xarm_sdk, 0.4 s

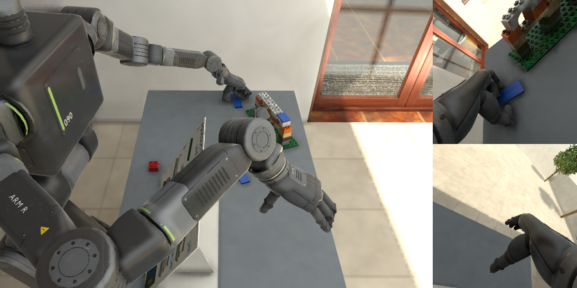R 567 -146 1095, 0 0 -100, 100 0 0, 96, tips 15 -12 123, 21 106 124, 4 106 125, -13 107 122, -28 104 102. L 376 652 757, 0 0 -100, -95 -32 0, 29, tips 16 -16 107, 16 -77 108, 6 -43 74, -10 -40 66, -21 -39 59. Base. Camera 478 -599 1688, -11 72 -69, 99 15 0
right.set_servo_cartesian([566.9, -146.4, 1095.0, 179.9, 0.1, 90.1])
right.set_gripper_position(850)
right.move_thumb(14.9, -12.1, 123.1)
right.move_index(21.1, 105.7, 124.2)
right.move_middle(4.0, 106.3, 125.3)
right.move_ring(-12.5, 106.7, 121.6)
right.move_little(-28.2, 104.4, 102.2)
left.set_servo_cartesian([375.6, 651.9, 756.5, -179.9, 0.3, -71.1])
left.set_gripper_position(257)
left.move_thumb(15.8, -16.2, 107.1)
left.move_index(16.0, -77.0, 107.5)
left.move_middle(6.4, -43.4, 74.1)
left.move_ring(-10.3, -40.1, 66.2)
left.move_little(-21.1, -39.3, 59.5)
base.move(0.0, 0.0, 0.0)

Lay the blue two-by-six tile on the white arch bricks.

right.set_servo_cartesian([567.0, -145.7, 1095.0, 179.9, 0.2, 90.1])
right.move_thumb(14.9, -12.0, 123.1)
left.set_servo_cartesian([375.2, 651.6, 753.9, -180.0, 0.2, -71.1])
left.set_gripper_position(129)
left.move_thumb(16.8, -27.5, 106.0)
left.move_index(17.1, -66.8, 107.5)
left.move_middle(6.4, -43.4, 74.2)
left.move_ring(-10.3, -40.1, 65.9)
left.move_little(-21.4, -39.3, 59.0)
base.move(-0.1, 0.0, 0.0)
